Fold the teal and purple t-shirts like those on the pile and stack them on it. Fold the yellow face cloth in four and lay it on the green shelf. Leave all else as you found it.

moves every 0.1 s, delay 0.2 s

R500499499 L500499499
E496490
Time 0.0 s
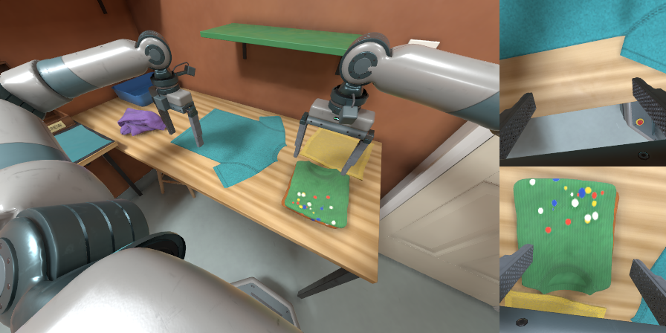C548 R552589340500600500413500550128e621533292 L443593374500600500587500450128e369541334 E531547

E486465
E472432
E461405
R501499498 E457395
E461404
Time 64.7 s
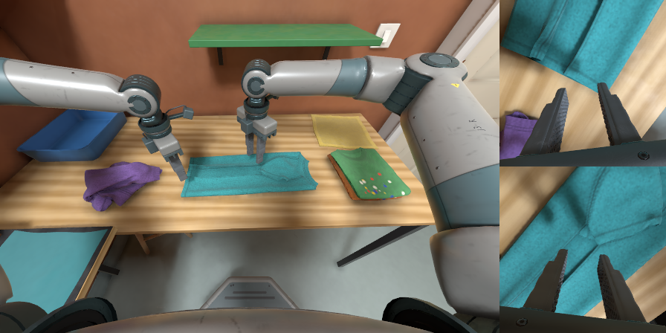C549 R503607360500600500566500425040e588536342 L443609341500600500566500425040e367520309 E500549

R462499511500480500500 L502499493500480500500e501496499
R459500510500480501500 L502500493500480500500
R457501510500480501500e454504504 L504500493500480500500
R455502510501480501500e453502502 L505501493500480500500
R455502509501481500500e452504500 L505502494500480500500
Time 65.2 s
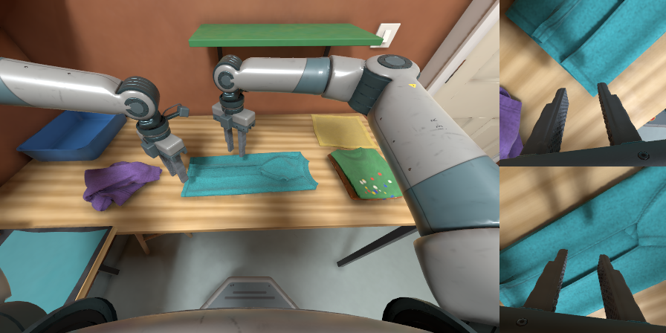C549 R486607366500600499586499448040e571537346 L443609338500600499585500448040e367519308 E500549

R455502508501481501500e451506499 L505503494500481500500
R456504507501481501500 L506503495500481500500
R458504506501481501500 L506504495500482500500
R461505505501482500500 L506505495500482500500
R465506504501483500500 L505505496500483500500
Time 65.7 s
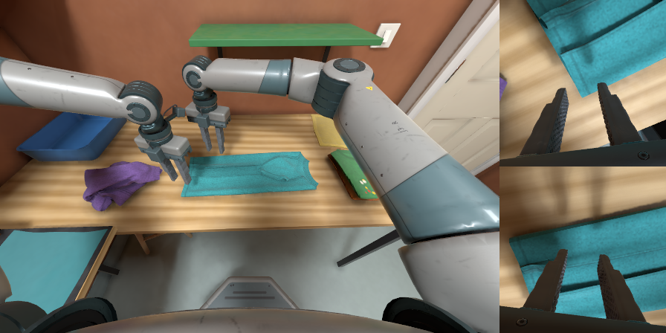C549 R466608370500600499597500476040e550539345 L445610336500600500597500476040e369518309 E500549

R468507503501484500500 L504506497500483500500
R473507502501484501500 L503506498500484500500
R477507501501485501500 L503507498500485500500
R481512500501490501500 L503511498500490500500
R485519499 L503516498e504507507
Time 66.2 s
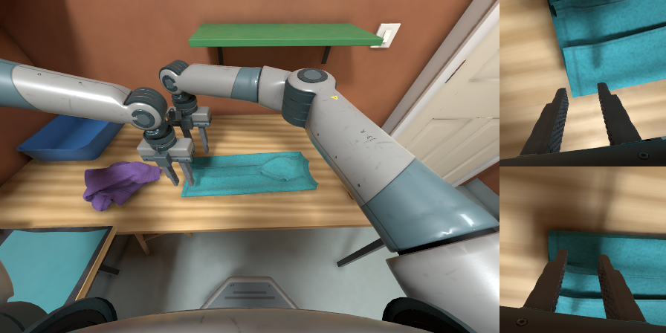C549 R452611372500600500600500502040e533542342 L447613335500600500600500501040e370518310 E500549

R488525499 L502521499
R491527499 L502522499
R494520498500500500500 L501516499
L501508499
R500501499
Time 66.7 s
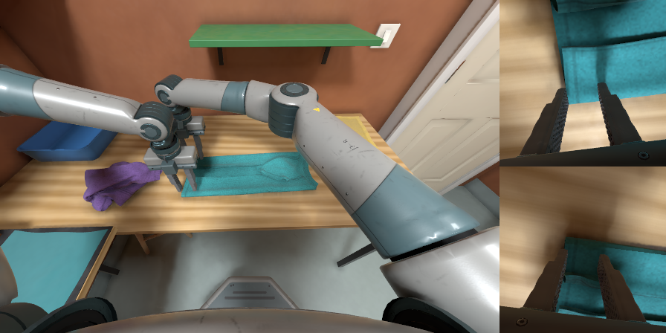C549 R445621371500600500600500508040e525549340 L447622334500600499600500508040e372522313 E500549

hold
hold
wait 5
R503500499 L502500499
R503502499 L503502500500499501500
R504503499500499501500e502501501 L504503500
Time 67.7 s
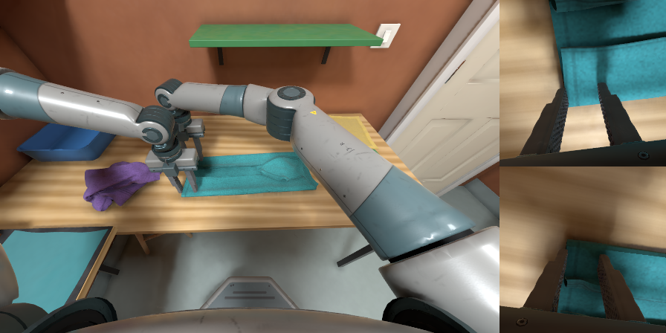C549 R445623372500600500600500508040e524550340 L447623335500600499600500508040e372523314 E500549

R503504499 L504503500
R503502499 L503502499501500500500
hold
hold
hold
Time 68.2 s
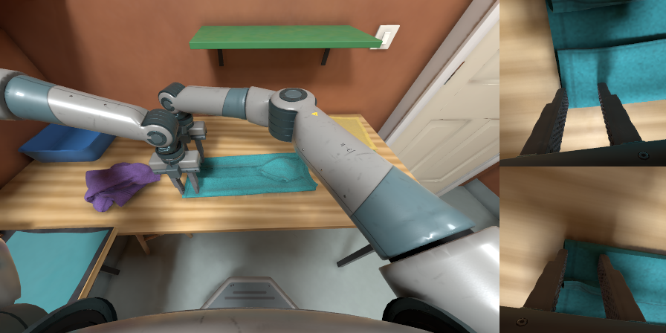C549 R446626371499600500600501509040e525552340 L448625335500600499600500509040e373525316 E500549

hold
hold
hold
L501499500
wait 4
R501500499 L501500499
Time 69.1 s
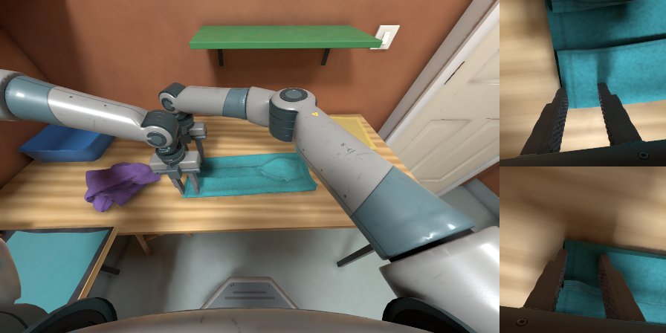C549 R446625372499600500600501509040e526552340 L448626335500600500600500509040e373525316 E500549

R501502499 L501501499
R501503499 L501503499
R501503499 L501503499
R501503499 L501503499
R501503499 L501503499
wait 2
